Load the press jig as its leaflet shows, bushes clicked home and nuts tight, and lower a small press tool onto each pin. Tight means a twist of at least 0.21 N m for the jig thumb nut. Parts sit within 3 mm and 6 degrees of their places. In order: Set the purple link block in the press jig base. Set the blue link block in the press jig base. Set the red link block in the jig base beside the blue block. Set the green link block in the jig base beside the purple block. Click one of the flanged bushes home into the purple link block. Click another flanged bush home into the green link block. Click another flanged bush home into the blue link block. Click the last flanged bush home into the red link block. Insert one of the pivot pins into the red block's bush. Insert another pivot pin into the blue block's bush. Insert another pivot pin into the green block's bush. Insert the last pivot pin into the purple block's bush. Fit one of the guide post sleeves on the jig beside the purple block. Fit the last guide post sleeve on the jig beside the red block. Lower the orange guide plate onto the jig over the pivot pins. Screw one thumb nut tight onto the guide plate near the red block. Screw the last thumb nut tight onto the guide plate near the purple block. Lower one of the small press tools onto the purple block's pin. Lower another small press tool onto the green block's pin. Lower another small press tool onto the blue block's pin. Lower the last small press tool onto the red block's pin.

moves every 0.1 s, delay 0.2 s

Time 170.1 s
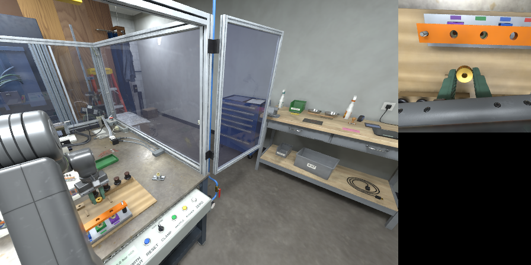C525 R390645375499600500446500416027e425531309

R532503504500495499500
R519504502500497500500
R509502500
hold
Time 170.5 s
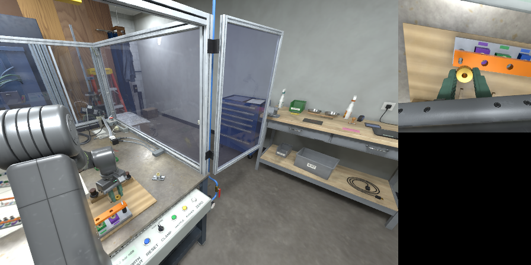C525 R406646378499600500454500411027e431530310

hold
hold
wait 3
R500499499
hold
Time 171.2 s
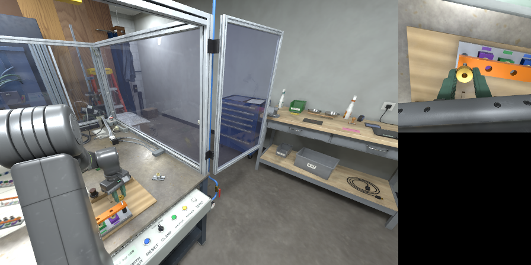C525 R408647378499600500455500411027e431529310

hold
R500504499
R499508499
R500508499
R500506499
R501506499
